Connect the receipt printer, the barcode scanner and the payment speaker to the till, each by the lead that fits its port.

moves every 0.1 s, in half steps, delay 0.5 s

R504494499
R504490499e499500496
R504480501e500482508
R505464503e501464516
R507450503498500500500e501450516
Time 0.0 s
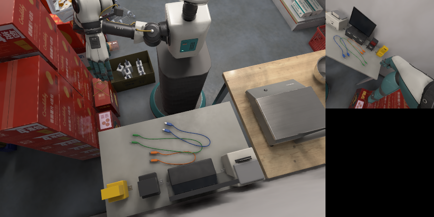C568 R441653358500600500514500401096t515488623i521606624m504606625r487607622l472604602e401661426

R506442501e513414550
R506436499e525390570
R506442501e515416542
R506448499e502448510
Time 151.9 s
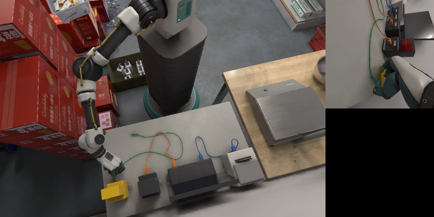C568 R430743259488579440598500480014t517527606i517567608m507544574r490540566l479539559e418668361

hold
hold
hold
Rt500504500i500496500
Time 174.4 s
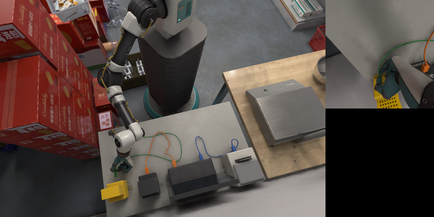C568 R433737259444534424544590508001t517534607i519557608m506545565r490542558l479541552e431689367

R500500498486484491500m500499501l500500501
R500498500486484491500
R502498500488486492500
R502498500492490493500
hold
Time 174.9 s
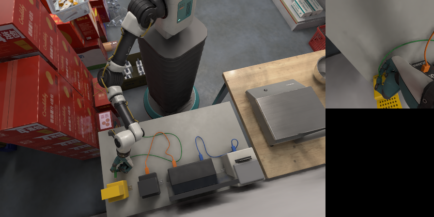C568 R433738258447532421544589507001t517534607i519557608m506545565r490542558l479541552e428688368

hold
hold
R502496500500496500500
R502496498498494500500
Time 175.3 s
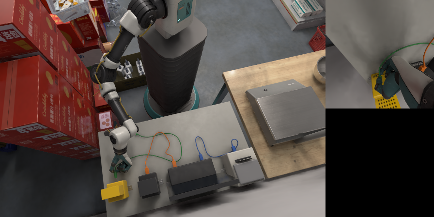C568 R433738258458528414550587504001t517534607i519557608m506544566r490542558l479541553e422684371

R501496496t500504498
R503496495m500501499
R505496493
R506496491l500500499
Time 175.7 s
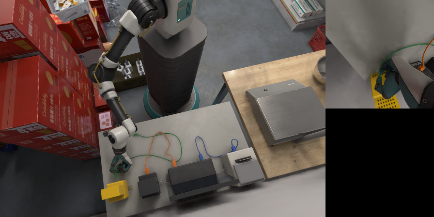C568 R433738257460528413550586505001t517534607i519557608m506544566r490542558l479541553e422684371

R506496491
R506494491i501496498
R507494492t499505498i501495498m500500499r499501499
Rt499506497l500501499
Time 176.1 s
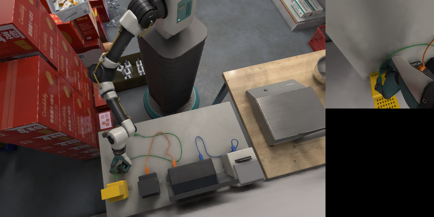C568 R434738256461527412550586505001t517534607i519557607m506545565r490542558l479541553e423684370

R503496495t499507497i501494497m500500498r500501498
Ri501493497
Rt499508496i501492496
hold
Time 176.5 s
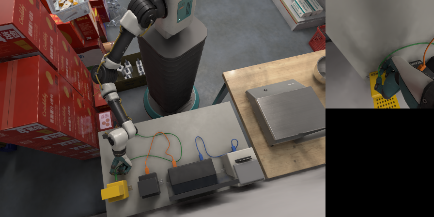C568 R434738255461527412550586505001t518535606i519557607m506545565r490542558l478541552e425686369

R505494495t500509495i502491495
R506494491
R506494491l500500499
R505494493t499509496
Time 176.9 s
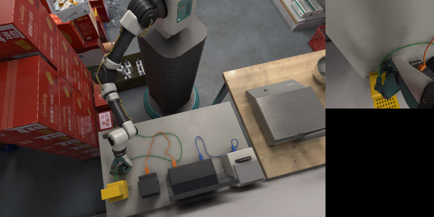C568 R434738255461527412550586505001t518535606i519557608m506545563r490543556l478542551e425686369

hold
hold
hold
R505496493t500510495i501490494
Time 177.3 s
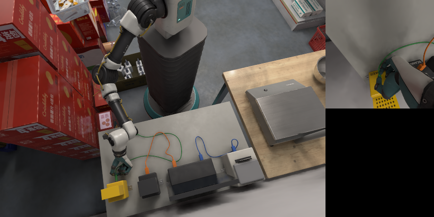C568 R434738254461527412550586505001t518535606i520557607m506545563r490543556l478542551e426686369

R506494489t500511495i501489494
R507494486
R507494484
R507494486
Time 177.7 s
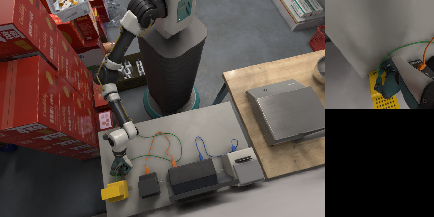C568 R434738254461527412550586505001t518535606i520557607m506545563r490543556l478542551e426686369

hold
hold
hold
hold
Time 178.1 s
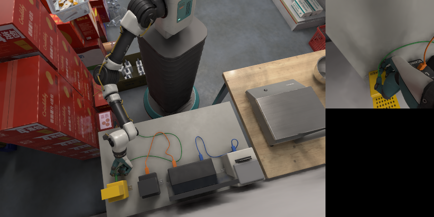C568 R435738253461527412550586505001t518535606i521557608m506545563r490543556l478542551e427687368

Rt501510495
Rt501505498i500495498
Rt500499500i500501500
Rt500497500i500502500
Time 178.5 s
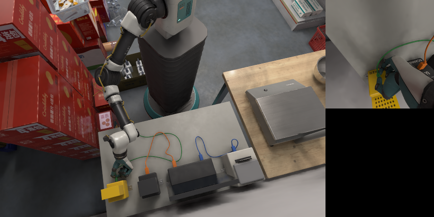C568 R435738252461527412550586505001t517535606i521557607m506545563r490543556l478542551e428687367

Rt500495501i500505500
Rt500495500i499507500m500499503r500499502l501499502
Ri498505500m500499507r500497504l500499503
Rm500498507r500498506l501498506
Ri498501500m500500506r500499504l500499504
R498498509t501500500m500500504
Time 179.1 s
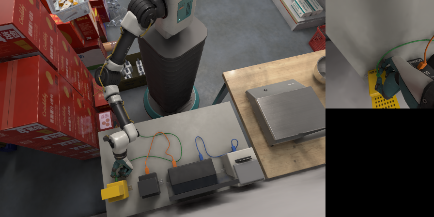C568 R435737251461527412550586505003t517533606i521558607m506545563r490543556l478542551e428687367

R492500520m500501503r500500502l500500502
R490498522
R493498516m500500501r500500502
R497496507m500500501r500500502l501500502
